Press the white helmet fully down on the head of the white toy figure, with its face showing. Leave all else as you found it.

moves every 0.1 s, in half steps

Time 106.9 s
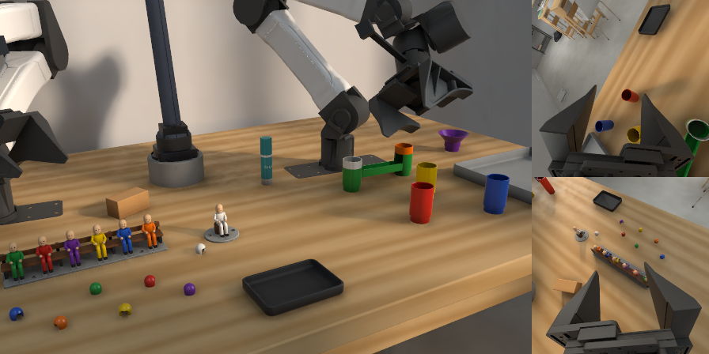C520 R428552401571564469462498408075 L546552428490564423435554553075

L500500500500500500463
L493500498501506496500
L482498494502516489500
L460496487502536475500
L435496477502558456500
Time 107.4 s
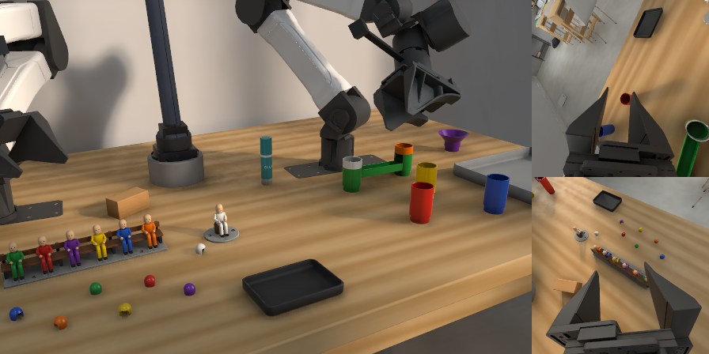C520 R428552401570564469461498408075 L542551427485564425443556560038

L412502468500580440500
L403508464497594427500
L402514460491602420500
L403516456486606417500
L402518452480608416500
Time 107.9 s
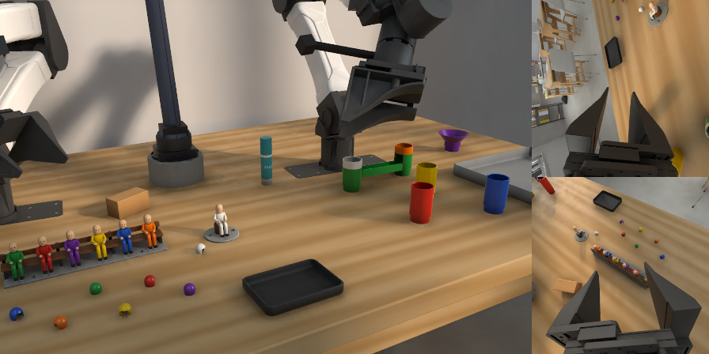C520 R428552401570564469461498408075 L520551421465571439511567573038

L403522449476610417500
L405526447470612419500
L404530445465616422500
L404536443461620425500
L404542443458622428500
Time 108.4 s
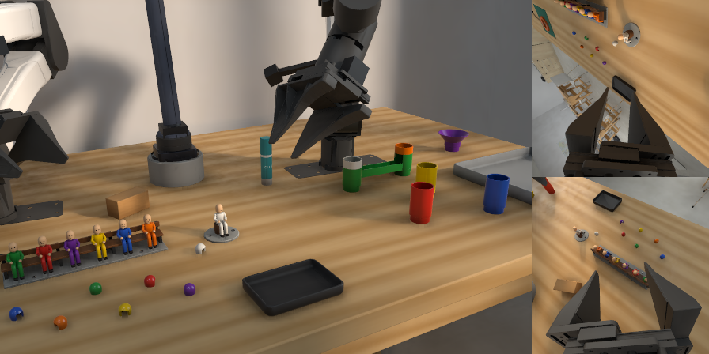C520 R428552401570564469462498408075 L498555413458579456577557529038

L404548445455624433500
L403554448453626435500
L410560450452626440500
L418566452452626446500
L438568457454616454500
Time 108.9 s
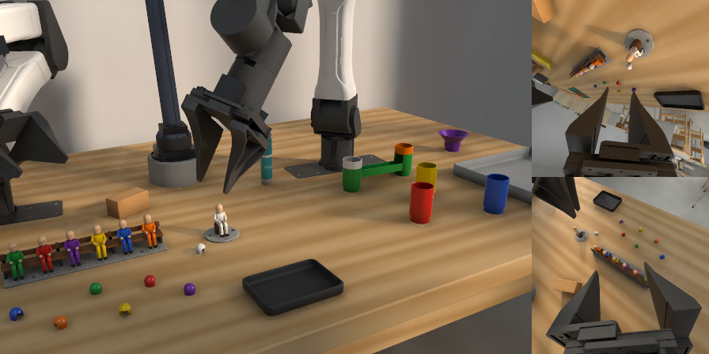C520 R428552401570564469462498408075 L479566407458585469585525454038

L454566464458602461500
L470554470464584470500
L483540473470564478500
L493524473476544487500
L499512480482526492500
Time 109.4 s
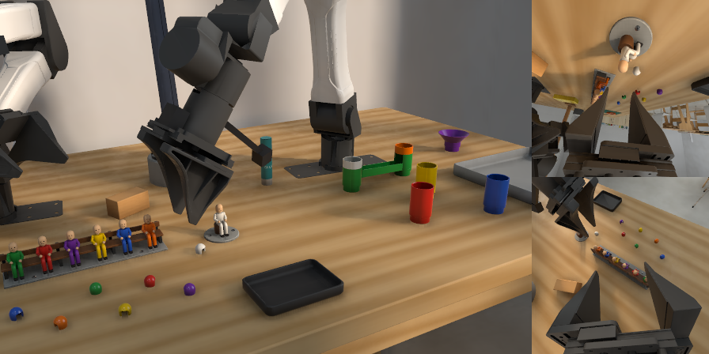C520 R428552401570564469461498408075 L474575404458587474559504420038

hold
hold
hold
hold
hold
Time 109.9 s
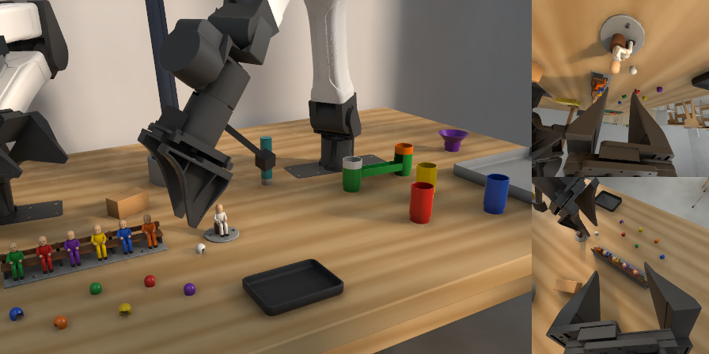C520 R428552401570564469462498408075 L474576403458587473556501417038

L501502494498502499494
L510510491501502496500
L518524489506500492500
L528536489512500489500
L533544492515500486500
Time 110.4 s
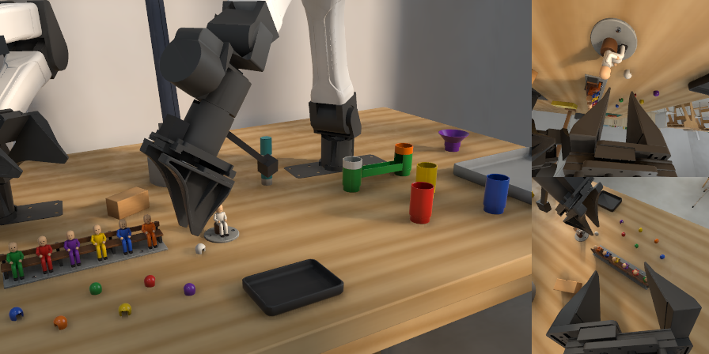C520 R428552401570564469462498408075 L476579401461589474557501418032

L531544499514502488500
L521538503
L512528505
L503520503
L500514502
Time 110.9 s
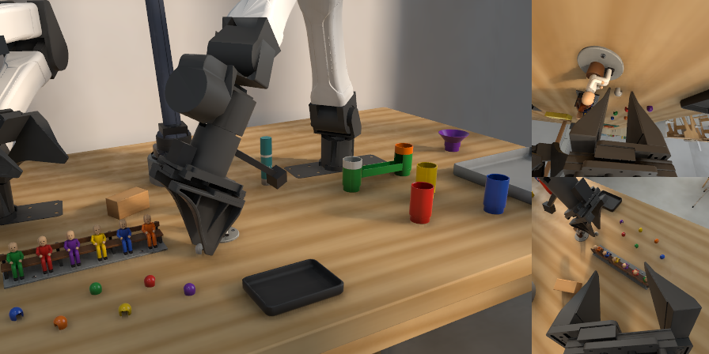C520 R428552401570564469462498408075 L480585401465592480557504418032

hold
hold
L499506496
hold
hold
L496504499500504498500
L492502502
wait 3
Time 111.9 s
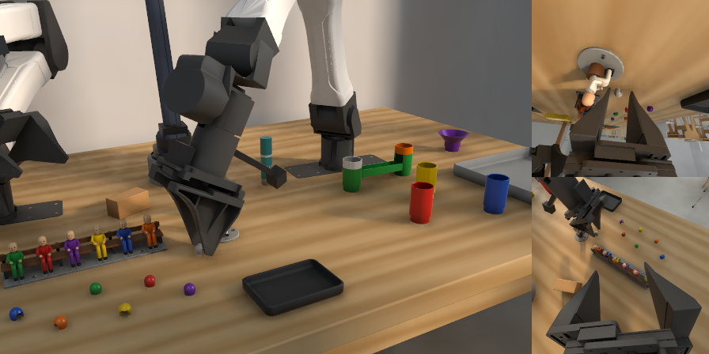C520 R428552401570564469462498408075 L479585402466592480556503417032

hold
L494504501502502501493
hold
L496504499500502500493
hold
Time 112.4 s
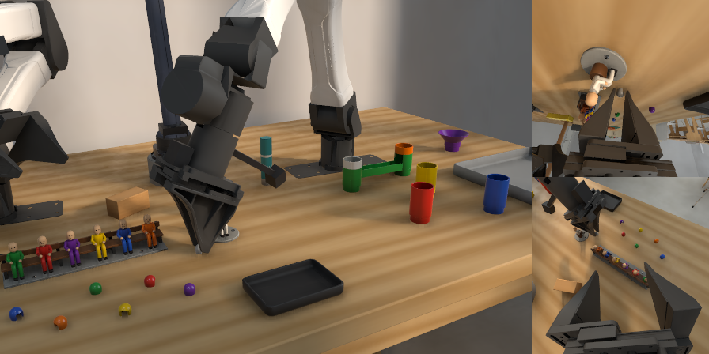C520 R428552401570564469462498408075 L479585402465592481556504417018

L498502499498502500493
hold
L501502496498502500495
hold
L499500496
L498492499
L498478499
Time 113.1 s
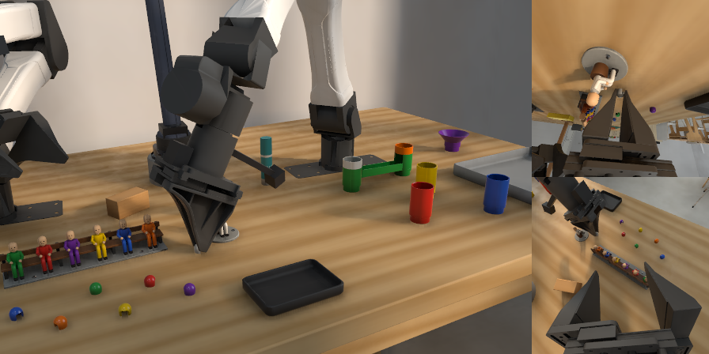C520 R428552401570564469462498408075 L479585402465592481556504417013

L500460498
L501454498
L503464503
hold
hold
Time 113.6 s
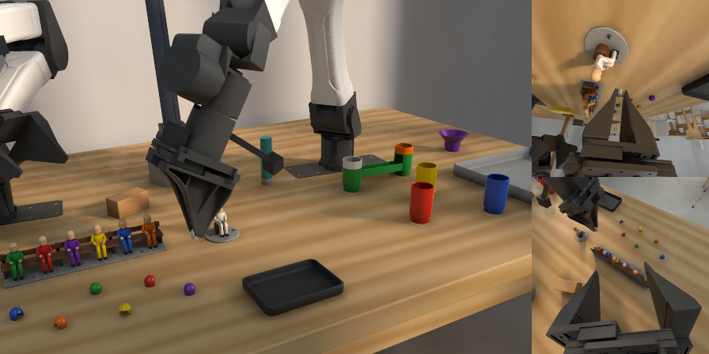C520 R428552401570564469462498408075 L478579401464591480556504417013

hold
L503486505501510498500
L503472505502522500500
L506452515503542503500
L508438533506562507500
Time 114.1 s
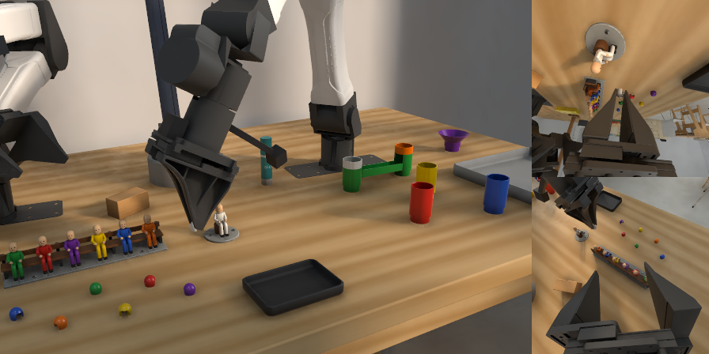C520 R428552401570564469462498408075 L479575401463591483549503413013

L516436556508578508500
L520444575510588508500
L523466587510588508500
L523486587511582510500
L517502570508568508500
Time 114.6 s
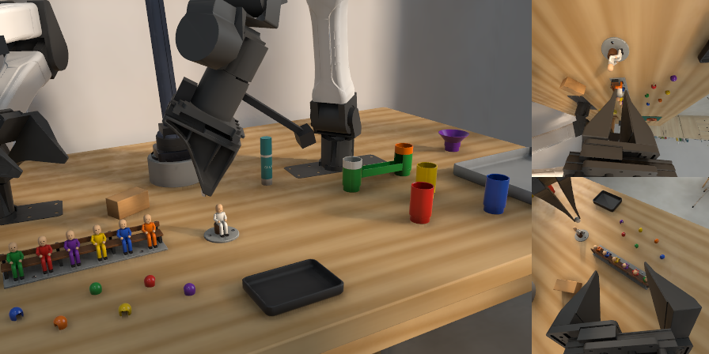C520 R428552401570564469462498408075 L482567411457590503507507400013

L510512551506552509500
hold
hold
hold
hold
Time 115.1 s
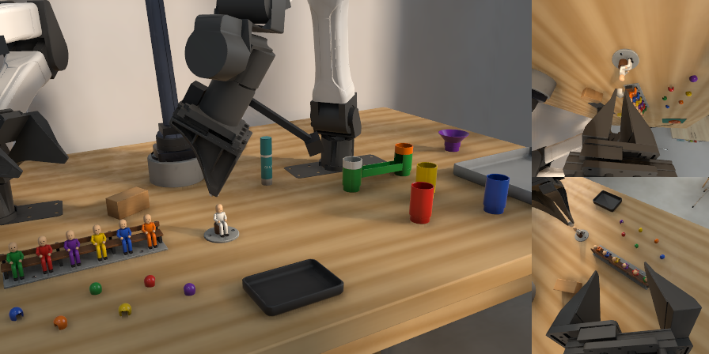C520 R428552401570564469462498408075 L483569415456589513489509401013

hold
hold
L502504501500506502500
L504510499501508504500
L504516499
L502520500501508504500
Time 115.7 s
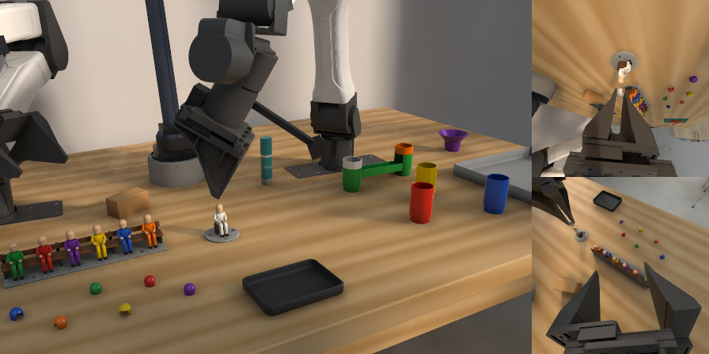C520 R428552401570564469462498408075 L484570415455588514487509401013

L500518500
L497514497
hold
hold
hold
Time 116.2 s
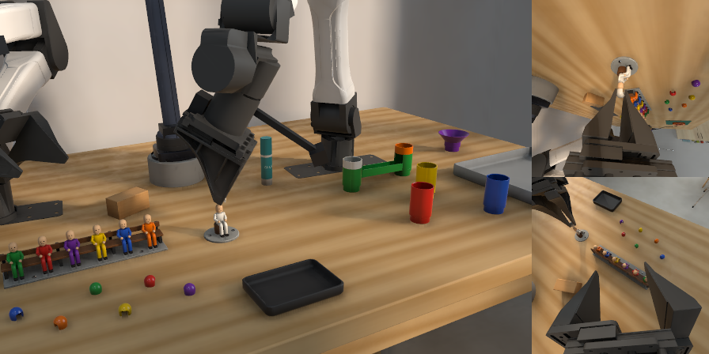C520 R428552401570564469462498408075 L485572415455588515485509402013

hold
hold
L493504504502504501500
L490504509504506501500
L490504509
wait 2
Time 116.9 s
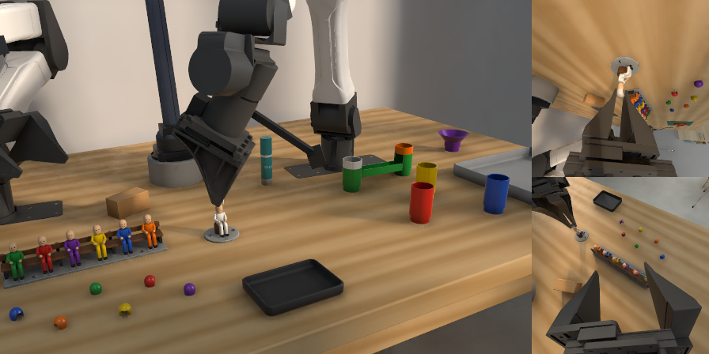C520 R428552401570564469462498408075 L484572416456588516484510402013

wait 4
L494502501500502502500
L494506499499502502500
L494510499
L496516499
L495518497
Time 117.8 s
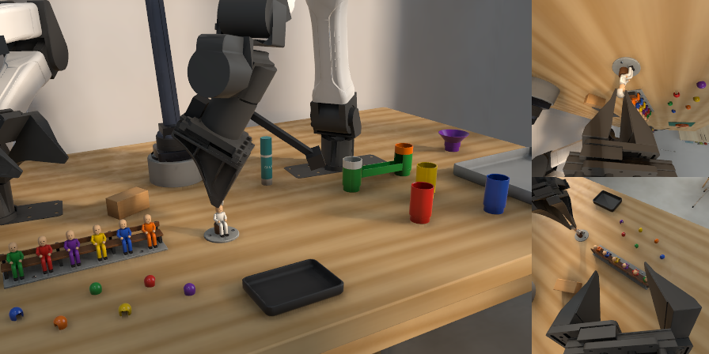C520 R428552401570564469462498408075 L483573416456588517483510402013

L495520497
L494522499
L494522499
L494518499
hold
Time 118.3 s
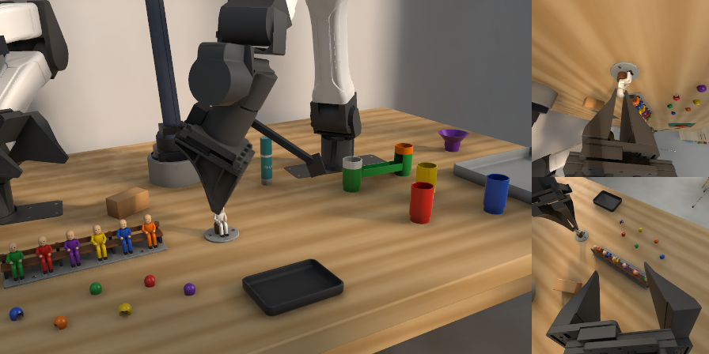C520 R428552401570564469462498408075 L483576416456588516483509402013

hold
hold
hold
L496508499500502502519
L496506499
hold
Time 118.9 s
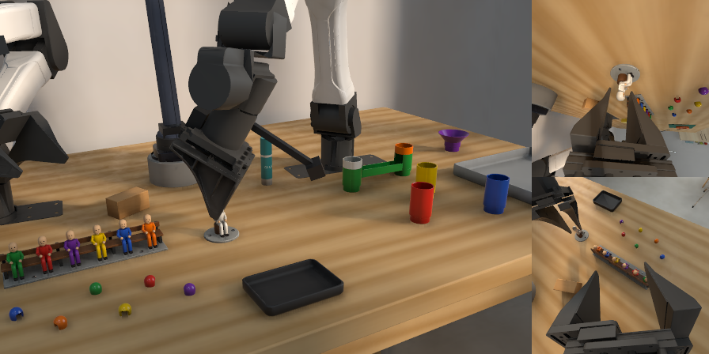C520 R428552401570564469462498408075 L483577416456588517483510402032

L495498497
L495488497
L498474500
L502448510
L510426524
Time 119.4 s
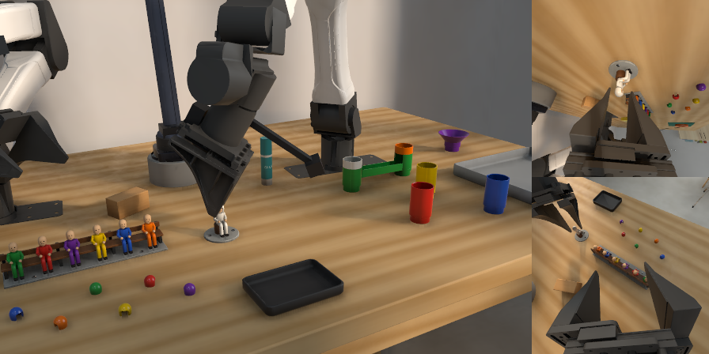C520 R428552401570564469462498408075 L483574415455588515483508402032

L518414541
L525418552
L522440550
hold
hold
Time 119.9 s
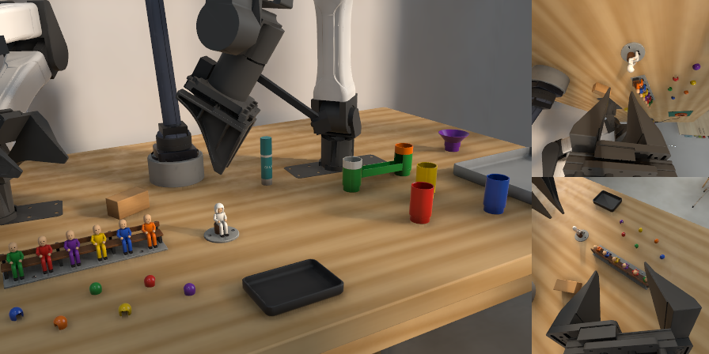C520 R428552401570564469461498408075 L486561420455588514483507402032

L504494516
hold
hold
hold
hold
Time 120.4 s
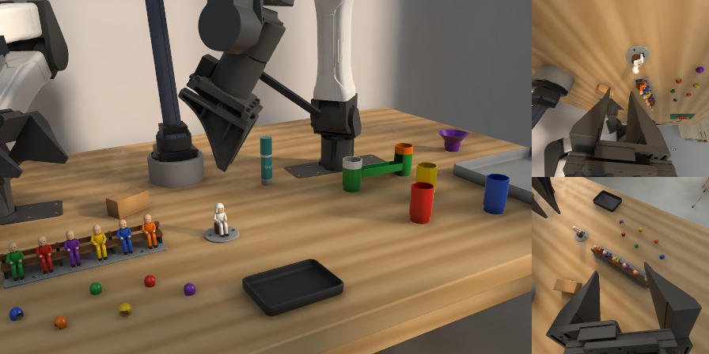C520 R428552401570564469462498408075 L487561422456588516483509402032

hold
hold
hold
hold
hold
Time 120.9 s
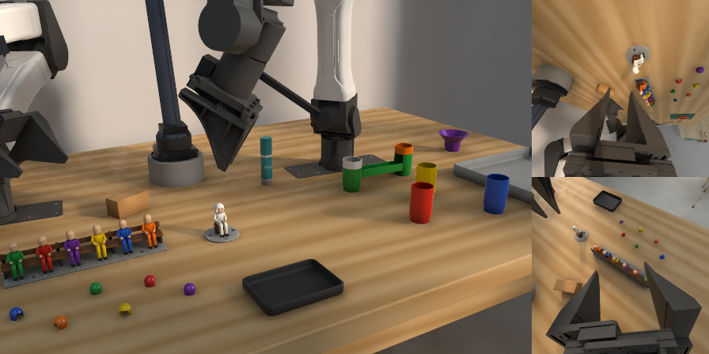C520 R428552401570564469462498408075 L487561422456588516483509402032

done
